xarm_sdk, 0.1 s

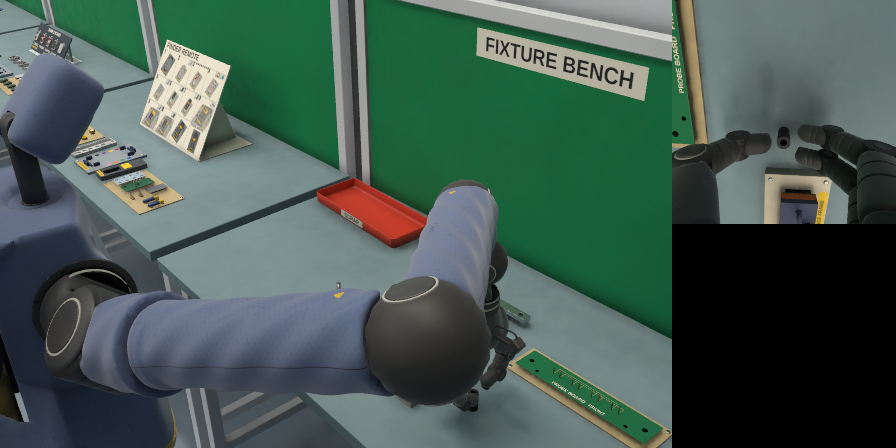R 616 -421 41, 1 1 -100, -99 -12 -1, 28, tips 0 -26 159, 15 25 160, -15 25 160. Base. Camera -38 -1177 927, 41 77 -49, 87 -50 -5
arm.set_servo_cartesian([615.6, -421.2, 40.7, -179.6, 0.3, -83.0])
arm.set_gripper_position(157)
arm.move_thumb(0.0, -25.9, 158.5)
arm.move_index(15.2, 24.8, 159.7)
arm.move_middle(-15.2, 24.6, 160.2)
base.move(0.0, 0.0, 0.0)

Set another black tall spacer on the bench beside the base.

arm.set_servo_cartesian([614.9, -418.6, 70.0, -179.7, 0.3, -85.5])
arm.set_gripper_position(156)
arm.move_thumb(0.0, -25.8, 158.6)
arm.move_index(15.2, 24.9, 159.6)
arm.move_middle(-15.2, 24.7, 160.1)
